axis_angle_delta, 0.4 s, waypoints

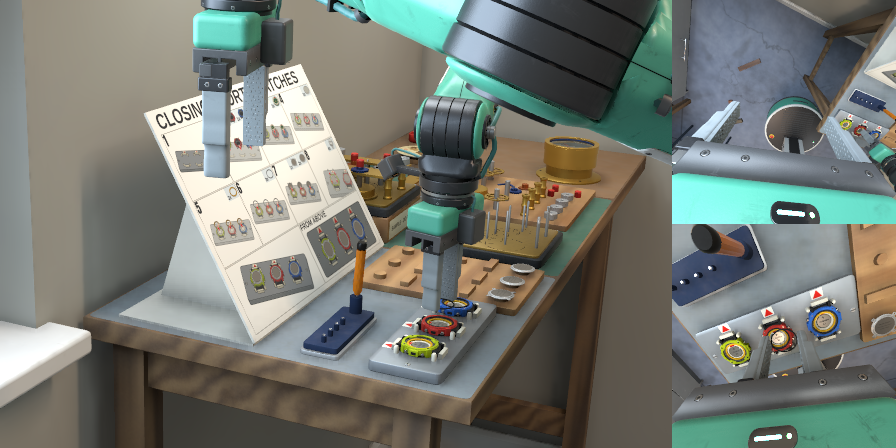R 467 -134 56, 0 -1 -100, -39 -92 0, 34. L 629 217 309, 0 0 -100, 0 -100 0, 110. Base. Camera 373 1141 545, 17 -94 -30, -98 -19 4

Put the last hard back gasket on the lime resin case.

right position: 1.4 7.4 -0.6; rotation: 0.76 -0.20 0.62 0.5; gripper: 3.2
base: 0.1 0.0 0.0
